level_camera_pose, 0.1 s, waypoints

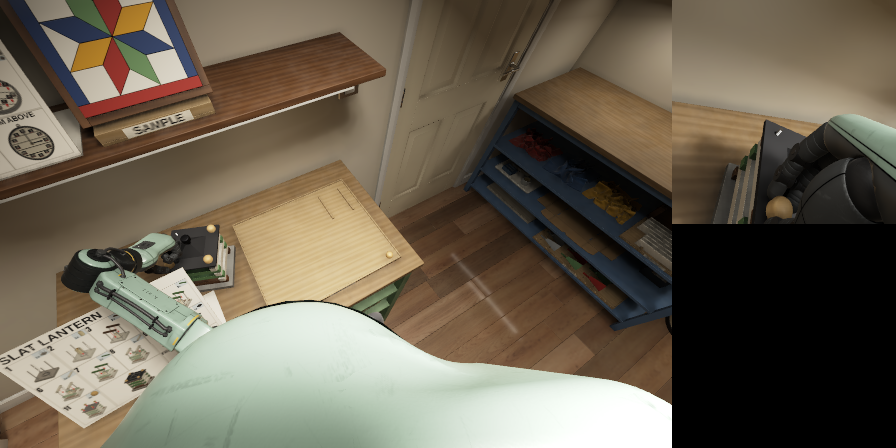R -491 749 356, -1 100 0, 18 1 98, 15, tips 20 39 148, 31 74 150, 8 73 149, -13 51 68. Base. Camera 936, 0 83 55, 100 0 0
R377687339499600500518501598015t500500500i500500500m500500500r500500500 B500500500

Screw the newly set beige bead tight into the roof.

R377687339500600500551500586001t501509497i499493498m500495498
